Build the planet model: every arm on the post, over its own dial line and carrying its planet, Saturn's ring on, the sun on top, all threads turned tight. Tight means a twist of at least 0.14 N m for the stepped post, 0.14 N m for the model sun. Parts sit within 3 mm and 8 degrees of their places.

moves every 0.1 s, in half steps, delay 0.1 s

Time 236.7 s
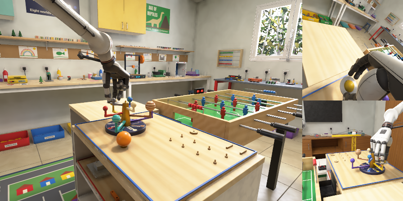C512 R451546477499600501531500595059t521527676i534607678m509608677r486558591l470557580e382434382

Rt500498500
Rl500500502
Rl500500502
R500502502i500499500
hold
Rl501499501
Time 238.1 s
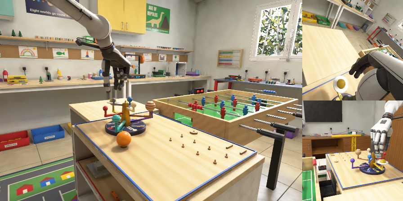C512 R454531469499600501534499594067t521522676i533610678m509611678r486557594l470555584e376430374

R540518390498512500500
R541522388498512500500
R541524388496512500500
R539524388496512500500
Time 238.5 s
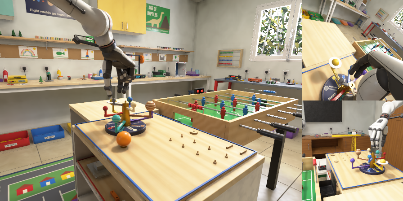C512 R462532444500600502542498591067t521522676i533610678m509611678r486557594l470555584e372428365

R538528390496512500500
R541532388496512500500
R538548395496510500500
R530568413496508502500
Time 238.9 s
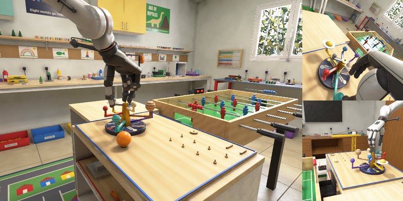C512 R471537419500600502550498587067t521522676i533610678m509611678r486557594l470555584e372427361

R520578442496506500500
R511570475496504500500
R502548496
R500524502
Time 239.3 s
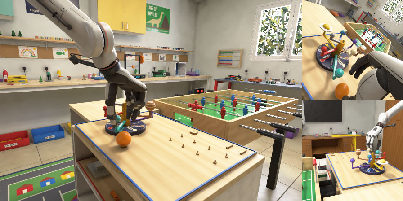C512 R475551406499600501554499584067t521522676i533610678m509611678r486557594l470555584e379429360

hold
hold
hold
R502526502
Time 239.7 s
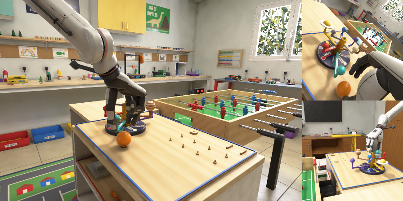C512 R475554405500600500554500584067t521522676i533610678m509611678r486557594l470555584e380429360

R502548502
R502558502
R502550502
R500538504
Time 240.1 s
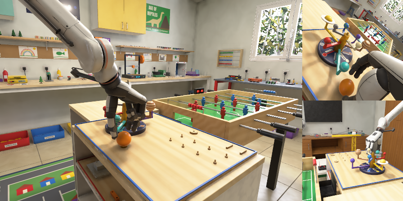C512 R475562405499600500554500584067t521522676i533610678m509611678r486557594l470555584e385431361

R500526502
R500514502
hold
hold
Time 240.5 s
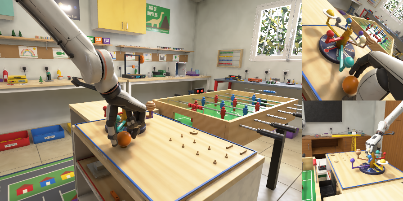C512 R475568405499600500554500584067t521522676i533610678m509611678r486557594l470555584e389433362

Rt500503500i500497500m500497500
Rt500505500i500495500m500495500
Ri500495500m500495500
Rt500504500i500495500m500495500
Rt500504500i500495500m500495500
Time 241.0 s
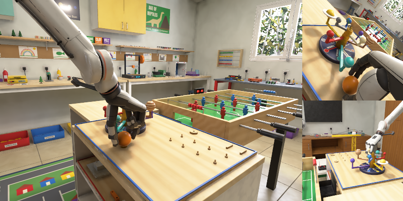C512 R475568405500600500554500584058t521526676i533606678m509607678r486557594l470555584e389433362

Ri500495500m500495500
Rt500504500i500495500m500495500
Rt500499500i501500500m500499500
Rt500507499i500498500m500497499r500500499l500500499
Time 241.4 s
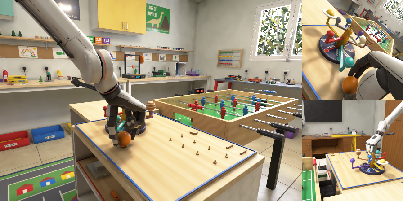C512 R475568405500600500554500584050t521529677i534600678m509601678r486557594l470555584e389433362

Rt501514498i499495499m500495498r500500496l501500496
R502500504t501518496i499492498m500492497l501501496
R502490504r500500496l501501496
R500476502t501518496i499490498m500490497r500500496l501501496
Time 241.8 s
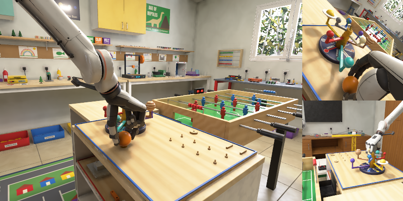C512 R475567405500600500554500584048t521531676i534600678m509601678r486557590l470556580e389433362

R500454502t501517497r500501496
R500434504r500501496l500501497
R502412504t502518497r500501496l500501497
R501398508
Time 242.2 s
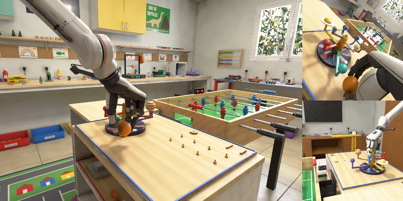C512 R475555405500600500554500584047t521531676i534599678m509600678r486557585l470557576e382430361

R498400532i499492499r500501496l500501497
R493416564
R492442592
R490466606i499491498r499502499l500501499
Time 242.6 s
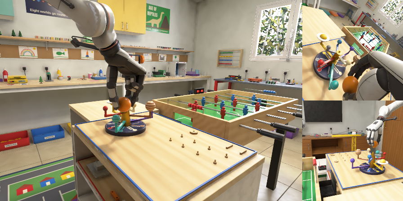C512 R474535414500600500554500584047t521531676i534599678m509600678r486558581l469559573e372427360

R489484614
R489490616
R490496610m500491498r500502499
R491500598
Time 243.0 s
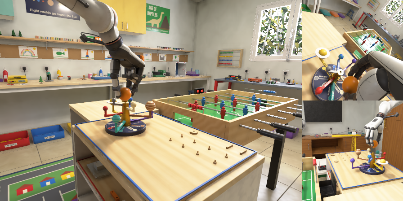C512 R472531438500600499554501584047t521531676i534599678m509600678r486560580l469560572e374428365

R492506574
R495510546
R500510522
R501506508502500500500
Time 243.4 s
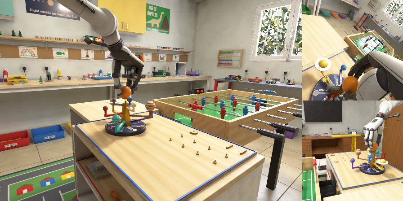C512 R471532451500600499554501584047t521531676i534599678m509600678r486561579l469560572e378430370

hold
hold
R502510504
R503516506
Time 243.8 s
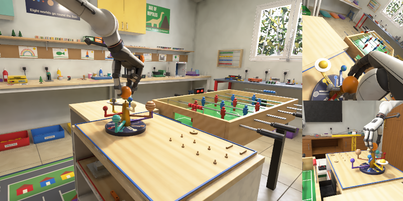C512 R471532452500600500554500584047t521531676i534599678m509600678r486561579l469560572e378430370

R502520504
R502520504
hold
hold
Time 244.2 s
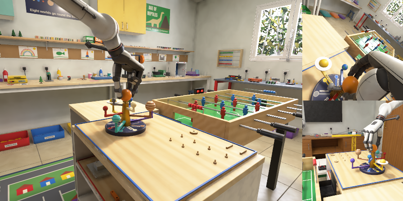C512 R471536452500600500554500584047t521530677i534599678m509600678r486561579l469560572e379430371

R500506502
hold
R500504502500502500500
R500504504500516500500
R500506504500530500500t503519496
R500506502498534500500
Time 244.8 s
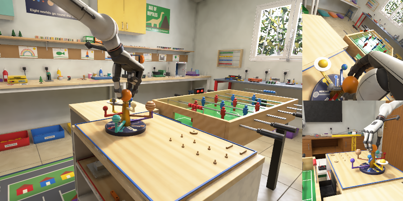C512 R471536452500600501558500581047t521531677i534599678m509600678r486561579l469560572e378430371

R500506502498534500500
R500506504498534500500
R500506504498530500500
R500506504498530500500
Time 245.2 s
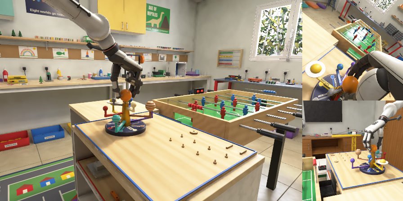C512 R471536452500600501577500564047t522531676i534599678m509600678r486561579l469560572e375429371

R500506504498532500500
R500506504498536500500
R500506504498538500500
R500506504498544502500
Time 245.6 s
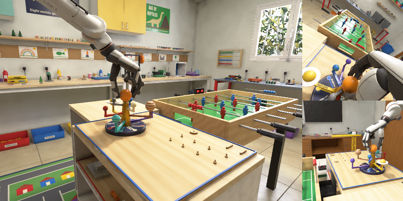C512 R471536452500600501590500543047t522531676i534599678m509600678r486561579l469560572e374429372

R500506504498552502500
R500506504498568500500
R500506504498578500500
R500506504496572502500
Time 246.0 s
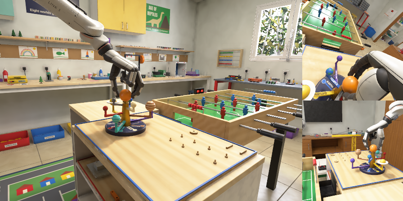C512 R471535452500600502600500504047t522531676i534599678m509600678r486561579l469560572e375431377

R500506504496560502500
R500506504498536502500
R500506504498512502500
hold
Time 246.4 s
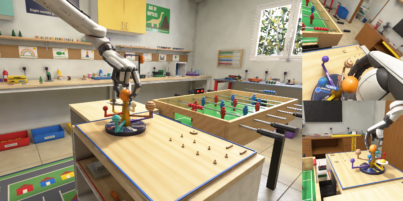C512 R471535452501600502592500462047t522531676i534599678m509600678r486561579l469560572e379434385

hold
R500504504t501509499i499496499m500496499
Rt499500500i500499500m500499500
R500502504t500499500i500501500m500501500
R502498504t500499500i500502500m500501500
